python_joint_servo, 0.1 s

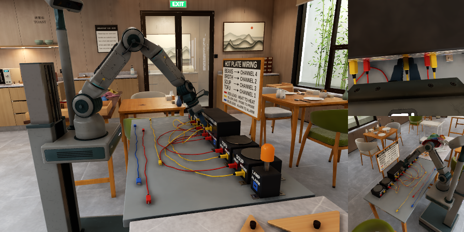R joints 9 35 22 108 -52 17 48, 647 80 99, 47 4 -88, 11 -99 1, 12. Torso joints 493. Base. Camera 434 -1094 441, 4 97 -24, 100 -5 -3
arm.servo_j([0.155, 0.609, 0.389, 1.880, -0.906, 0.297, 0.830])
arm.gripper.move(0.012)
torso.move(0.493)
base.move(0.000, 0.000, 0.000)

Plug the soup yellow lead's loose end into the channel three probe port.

arm.servo_j([0.134, 0.596, 0.358, 1.898, -0.924, 0.262, 0.859])
arm.gripper.move(0.000)
